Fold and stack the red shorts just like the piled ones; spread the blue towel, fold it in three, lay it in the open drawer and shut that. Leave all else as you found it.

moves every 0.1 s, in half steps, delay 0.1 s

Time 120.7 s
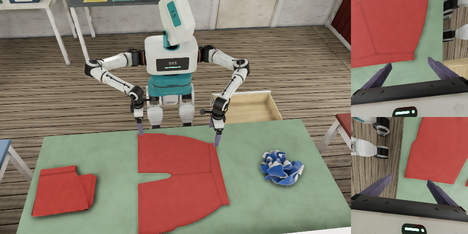C549 R451806497500600500510500400121e387729536 L559807478500600501490499600128e597732542

R495550507498502500460 L499550506500500500460
R495550505500502500460e497514496 L501552508500500500460e504516497
R495550505500500500472e499512496 L501552508500500500460e504514499
R497548505 L501548506500500500460e502518498
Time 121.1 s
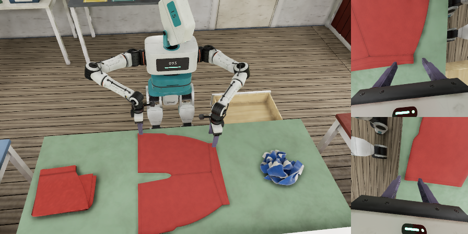C549 R450816498500600500509500400050e387732536 L559816479500600501490499600088e598735541

R498540502 L501540504500500500474
R498532500 L498532502
R500528500 L500528500
R500526500 L500526500
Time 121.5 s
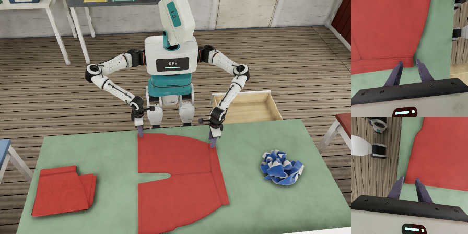C549 R449826499500600500509500400042e387736534 L559826480500600501490499600048e598740541

R500520500 L500520500
R500512500 L500512500
R500508500 L500508500
R500508500 L500508500
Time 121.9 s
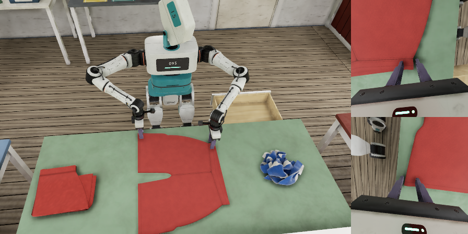C549 R449830499500600500509500400042e387738534 L559830480500600500490500600041e598741540

L500506500
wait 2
R500502500 L500504500
R500504500 L500506500
R500506500
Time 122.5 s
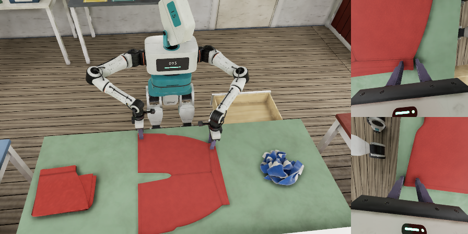C549 R449831499500600499509499400042e388738533 L559831480500600500490500600041e598742540

R498506500502500500500 L500508500500500500500
hold
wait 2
R500506502502500500496 L500508500502500500497
hold
